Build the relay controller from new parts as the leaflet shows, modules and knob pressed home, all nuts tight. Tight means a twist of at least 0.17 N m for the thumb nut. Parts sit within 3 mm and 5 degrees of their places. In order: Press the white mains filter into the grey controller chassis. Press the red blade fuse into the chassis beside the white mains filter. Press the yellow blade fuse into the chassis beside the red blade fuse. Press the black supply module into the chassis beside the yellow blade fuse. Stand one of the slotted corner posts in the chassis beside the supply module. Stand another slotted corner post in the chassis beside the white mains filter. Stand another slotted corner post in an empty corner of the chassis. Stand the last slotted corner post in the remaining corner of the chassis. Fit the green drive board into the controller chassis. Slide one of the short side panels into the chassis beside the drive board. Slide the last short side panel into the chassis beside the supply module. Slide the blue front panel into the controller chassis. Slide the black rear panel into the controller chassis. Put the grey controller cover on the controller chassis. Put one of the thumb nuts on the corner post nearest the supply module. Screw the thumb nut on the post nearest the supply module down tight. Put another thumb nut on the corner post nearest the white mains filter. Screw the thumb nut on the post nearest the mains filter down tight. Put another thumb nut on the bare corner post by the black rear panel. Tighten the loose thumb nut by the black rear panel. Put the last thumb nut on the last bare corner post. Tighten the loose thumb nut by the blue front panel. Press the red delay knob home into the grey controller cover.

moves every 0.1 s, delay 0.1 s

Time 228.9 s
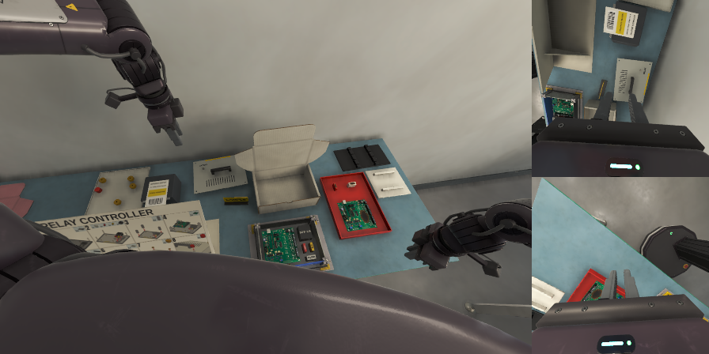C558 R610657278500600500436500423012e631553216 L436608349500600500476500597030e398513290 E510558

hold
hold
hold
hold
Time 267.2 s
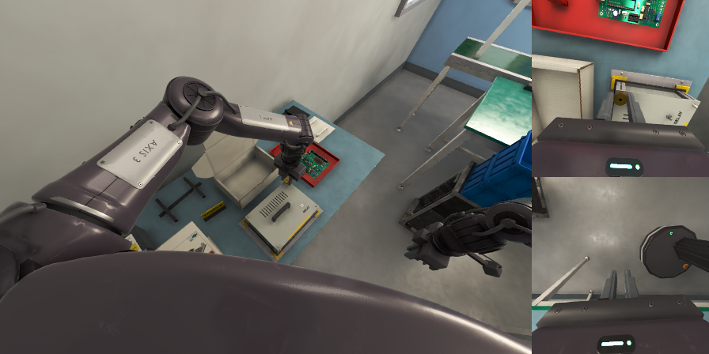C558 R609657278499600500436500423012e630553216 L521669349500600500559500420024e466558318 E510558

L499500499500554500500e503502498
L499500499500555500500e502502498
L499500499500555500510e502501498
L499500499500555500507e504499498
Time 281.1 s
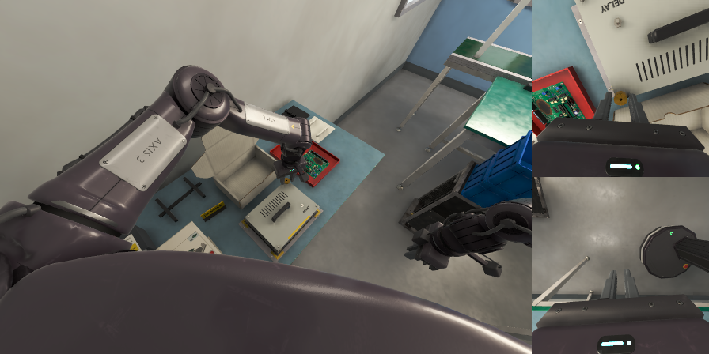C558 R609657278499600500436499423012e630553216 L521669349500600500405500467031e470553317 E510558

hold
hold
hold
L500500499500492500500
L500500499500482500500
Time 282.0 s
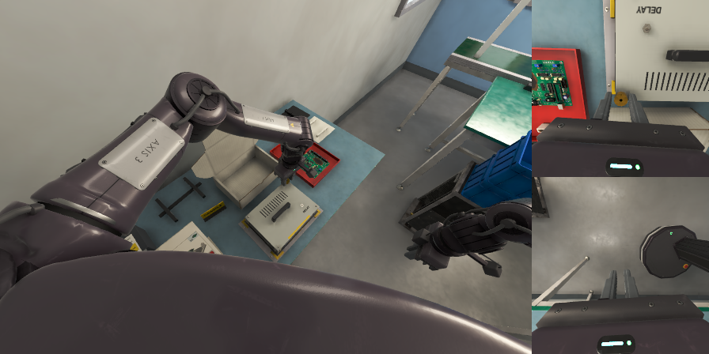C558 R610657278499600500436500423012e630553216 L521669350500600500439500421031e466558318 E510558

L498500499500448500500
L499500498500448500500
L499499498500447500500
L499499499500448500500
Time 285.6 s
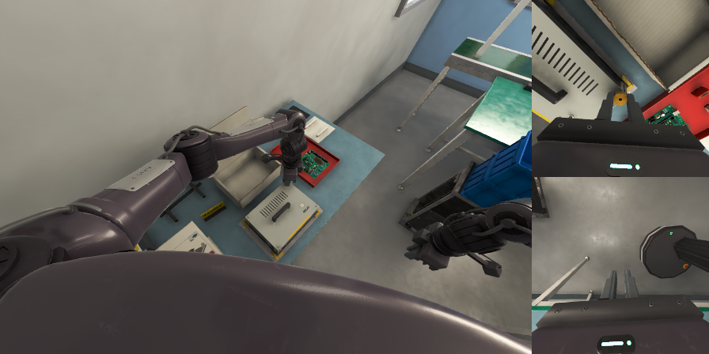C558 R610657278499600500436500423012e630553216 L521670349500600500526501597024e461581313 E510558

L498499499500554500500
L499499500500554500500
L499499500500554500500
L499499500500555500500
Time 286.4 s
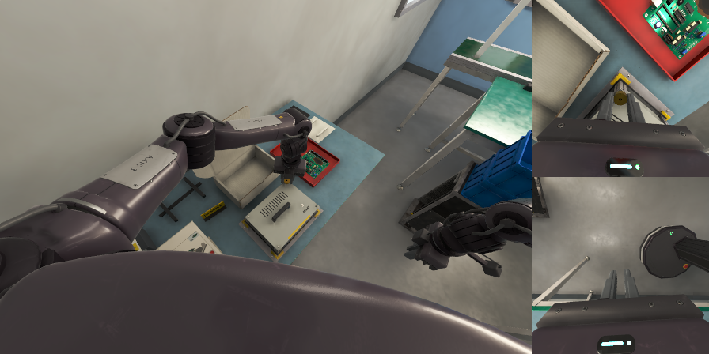C558 R610657278499600500436500423012e630553216 L521670349499600499594501465024e462571317 E510558

L499499500501554499500
L500499500500554500500
L500499500500555500500
L500499500500555500500
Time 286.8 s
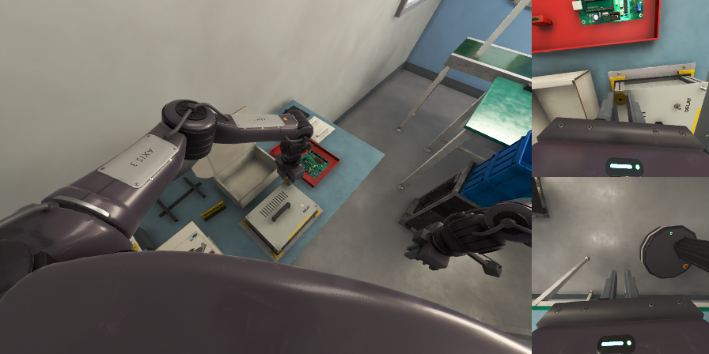C558 R610657278499600500436500423012e630553216 L521670350499600500538500407024e464566318 E510558

L500499500501554499500
L500499499501554499500
L500499499500554500500
L500499499500554500510
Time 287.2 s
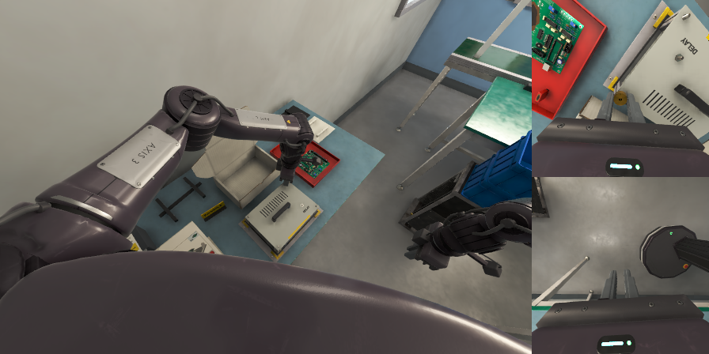C558 R610657278499600500436500423012e630553216 L521670349500600500456500410024e466559318 E510558

L500498499500555500507
L500498499500551500500
L499498499500531500500
L498499499500510500500
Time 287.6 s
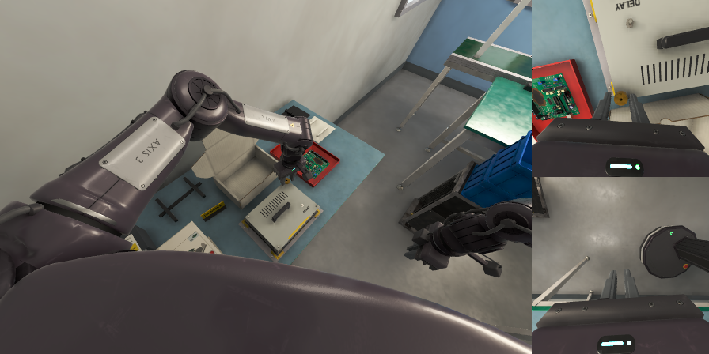C558 R610657278499600500436499423012e630553216 L521669349500600500406500465033e469554317 E510558

hold
L498500499
hold
hold
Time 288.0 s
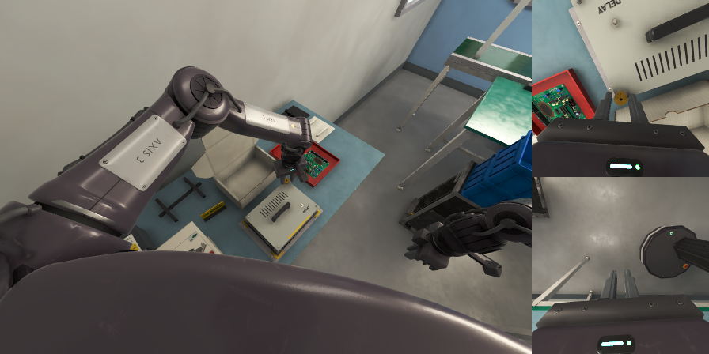C558 R610657278499600500436500423012e630553216 L521669350500600500405500469031e470554317 E510558

hold
L499499498501492499500
L498500498501482499500
L498500499500467500500
L499499500500453500500
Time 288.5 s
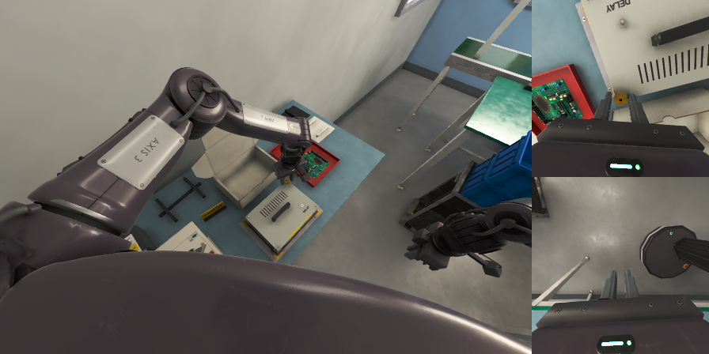C558 R610657278499600500436500423012e630553216 L521670349500600501413501451031e467556318 E510558

L499499499500447500500
L498499499500445500500
L498499499500446500500
L498499499500446500500
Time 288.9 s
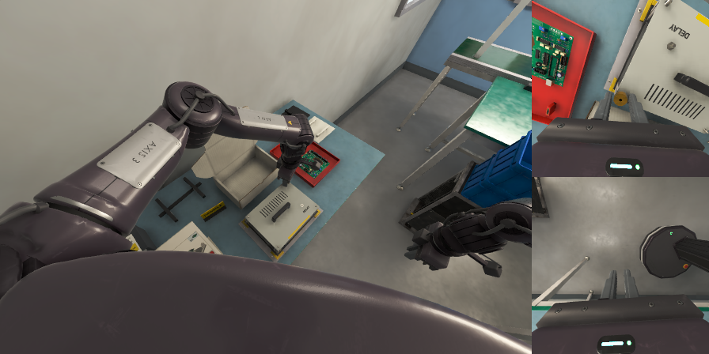C558 R610657278499600500436500423012e630553216 L521669349500600500476500403031e464562318 E510558

L499500499500446500500
L499500498500446500500
L499499499501446500500
L498499499501446500500
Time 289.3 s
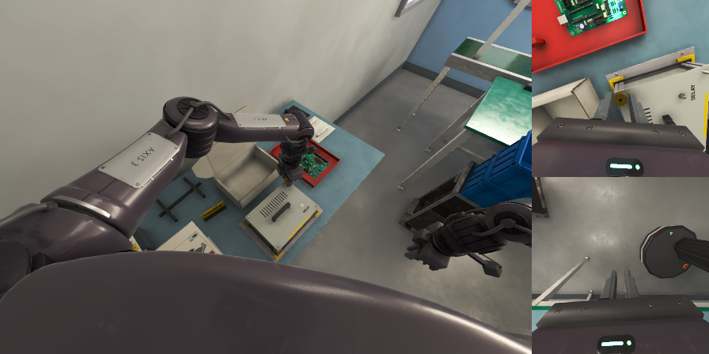C558 R610657278499600500436500423012e630553216 L521670349499600500556500417031e462569317 E510558

L498499499500446500500
L499499499500446500500
L499499498500446500500
L499500498500445500500
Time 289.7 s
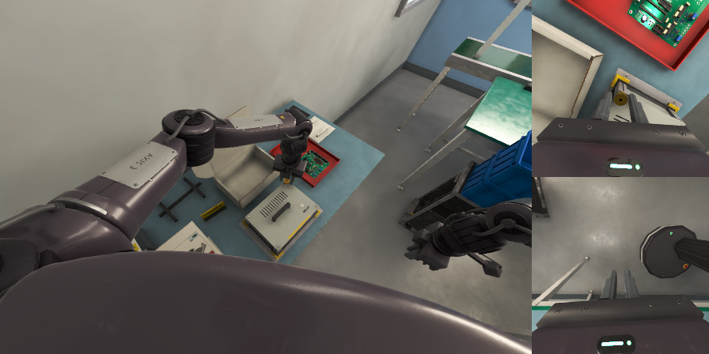C558 R610657278499600500436500423012e630553216 L521669349499600500599501485031e461574316 E510558

L499500499500445500500
L499499499500446500500
L499499499500446500500
L498499499500446500500
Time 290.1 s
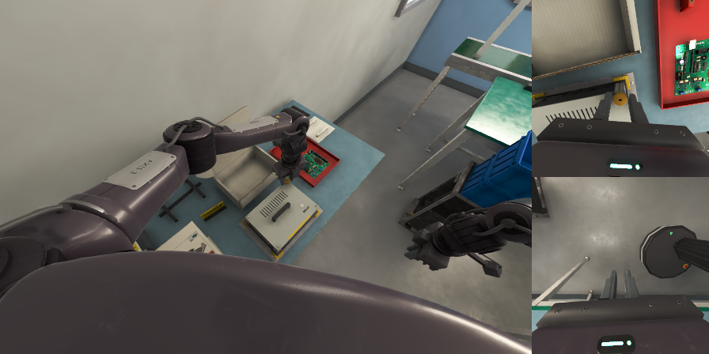C558 R610657278499600500436500423012e630553216 L521670349500600499577501563031e461579314 E510558

L498499499500446500500
L499499498500446500500
L499499498500446500500
L499499499501446500500
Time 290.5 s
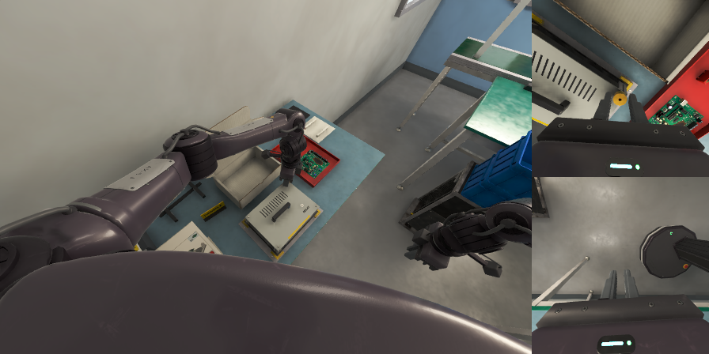C558 R610657278499600500436500423012e630553216 L521669349500600499506501600031e460583312 E510558

L499500499500446500500
L499499499500446500486
L498499499500445500500e503504497
L499499499500449500500
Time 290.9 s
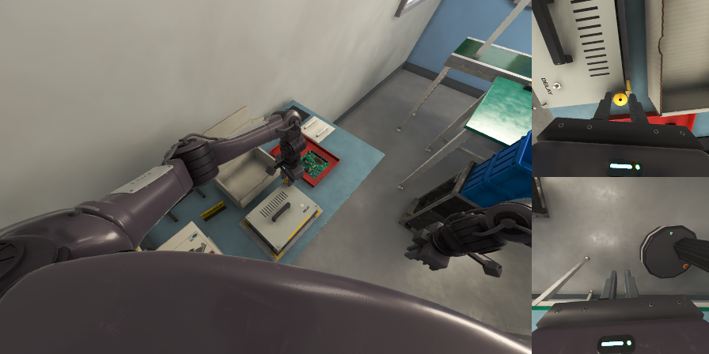C558 R610657278499600500436500423012e630553216 L521669349500600500430500571031e460587310 E510558

L499499499500467500500
L499500498500489500500
L499499499500518500500
L499499499500540500500
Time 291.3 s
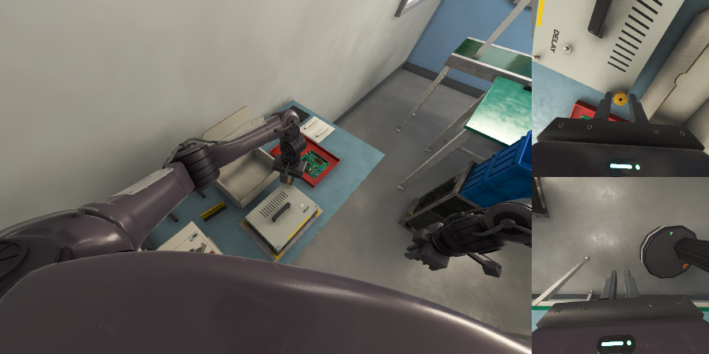C558 R610657278499600500436500423012e630553216 L521670349500600500409500542031e460587310 E510558

L499499499500549499500
L498499499500550499500
L498499498500550500500
L498499499500550500500
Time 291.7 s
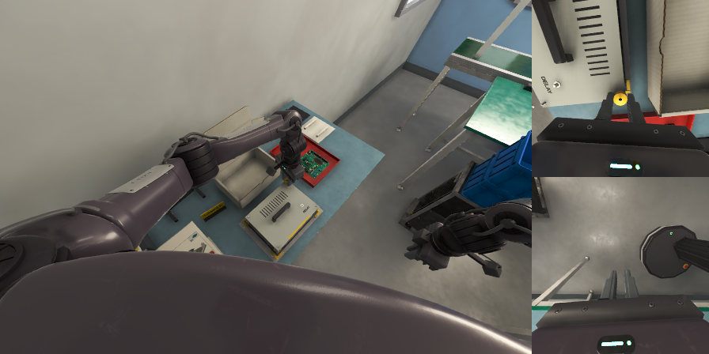C558 R610657278499600500436500423012e630553216 L521670349500600499462501592024e460584312 E510558

L498499499500551500500
L498499499500551500490
L498499499500550500500
L498499499500550500500
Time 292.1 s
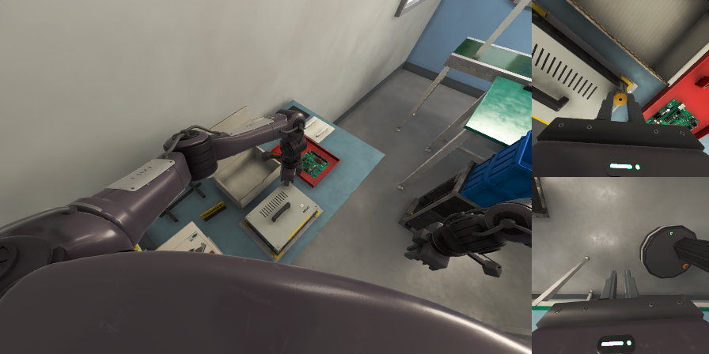C558 R610657278499600500436500423012e630553216 L521670349500600499537501593024e460580313 E510558

L498499499500550500500
L498499499500551500500
L498499499500551500500
L498499499500550500500
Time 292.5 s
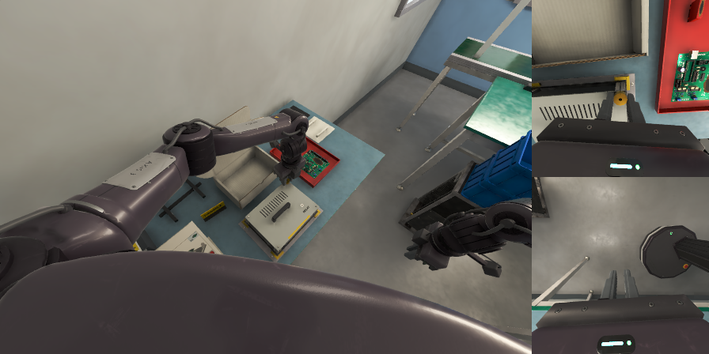C558 R610657278499600500436500423012e630553216 L521670349500600500592501540024e461577315 E510558

L498499499500550500500e507486504
L499499499500551500500
L499499499500550500500
L499499499500550500500
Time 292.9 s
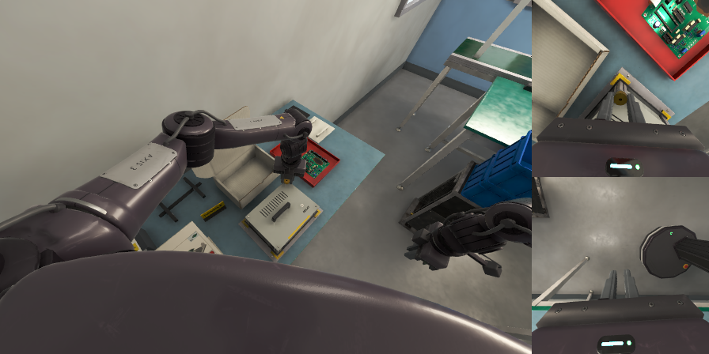C558 R610657278499600500436500423012e630553216 L521670349499600500594501465024e462571317 E510558

L499499499500551500500
L499499499500550500500
L499499499500550500500
L499499499500551500500
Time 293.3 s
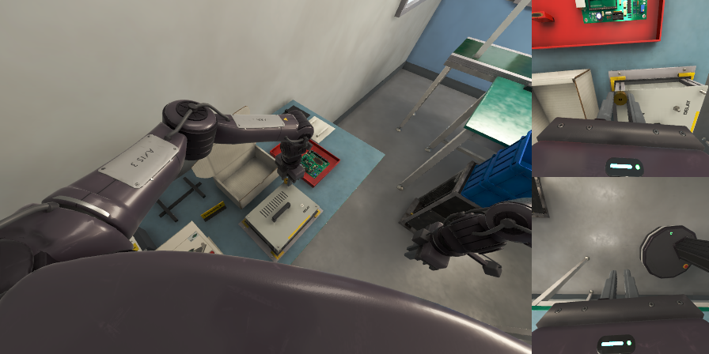C558 R610657278499600500436500423012e630553216 L521670349499600500543500410024e463566317 E510558

L499498499500551500500
L499498499500551500500
L499498499501551500500
L499498499501550499500
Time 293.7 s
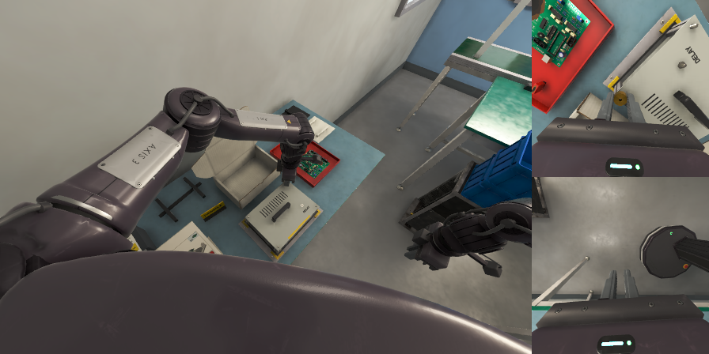C558 R610657278499600500436499423012e630553215 L521670349500600500469500405023e466560318 E510558

L499498499500542500500
L499498499500532500500
L499499499500521500500
L498499499500512500500
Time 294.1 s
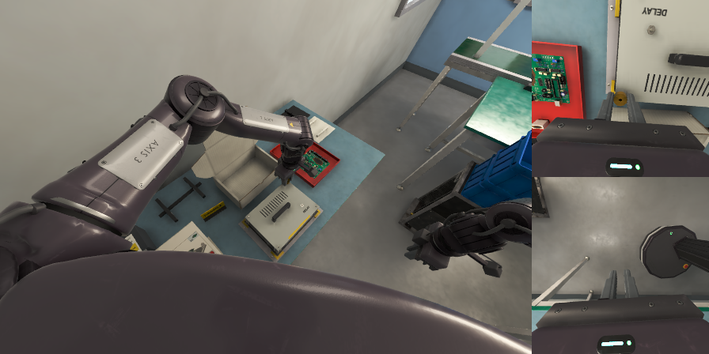C558 R610657278499600500436500423012e630553216 L521670349500600500423500436023e468556318 E510558

hold
L499499499500502499500
hold
hold
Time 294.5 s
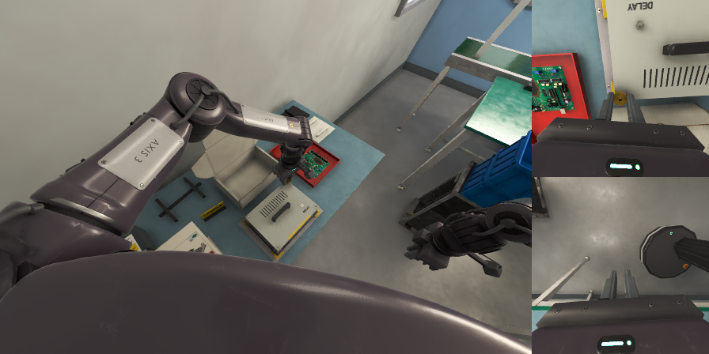C558 R610657278499600500436500423012e630553215 L521670349500600500419500441023e467556318 E510558

hold
L499499499501508500500
L499499499501514500500
L499499499500512500500
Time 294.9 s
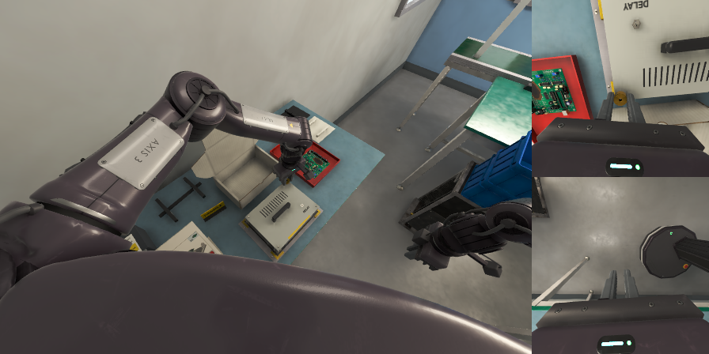C558 R610657278499600500436500423012e630553216 L521670349500600501414500449023e468555318 E510558

L499499499500509500500
hold
hold
hold
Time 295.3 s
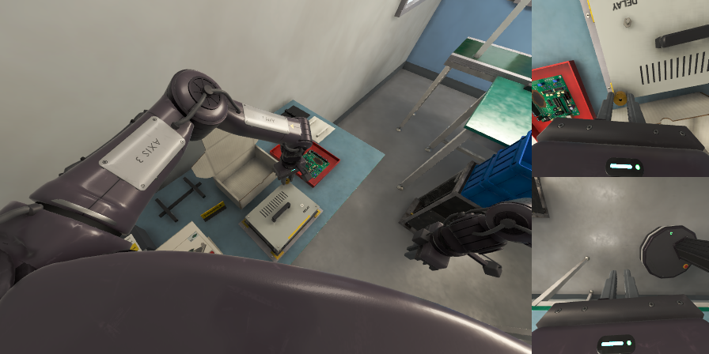C558 R610657278499600500436500423012e630553216 L521670349500600500411500455023e469555317 E510558

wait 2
L499499499500510499500
L499499499500517499510
L499499499500513500500
hold
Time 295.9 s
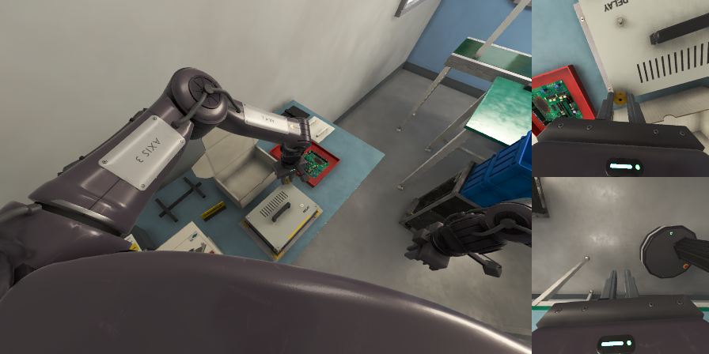C558 R610657278499600500436500423012e630553216 L521670349500600500406500467024e469554317 E510558

hold
hold
hold
hold
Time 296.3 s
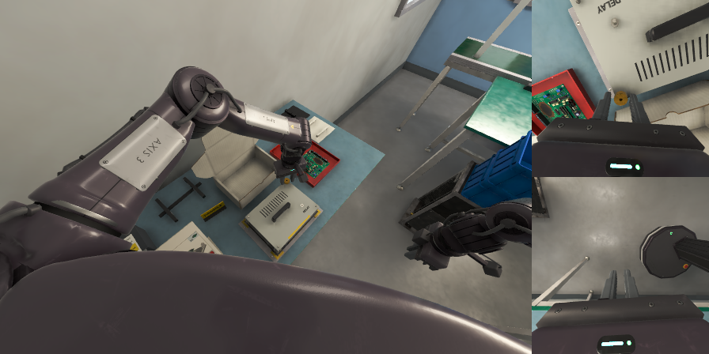C558 R610657278499600500436500423012e630553216 L521670349500600500405500469033e469553317 E510558

L498497499
L498494499
L499490499
L498485499
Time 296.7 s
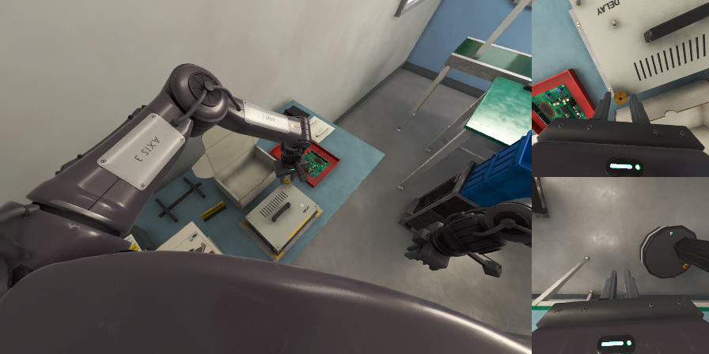C558 R610657278499600500436500423012e630553216 L521667349500600500405500470033e469552317 E510558

L495473497
L489464492500499500500
L474465483500496500500
L459473474500490500500
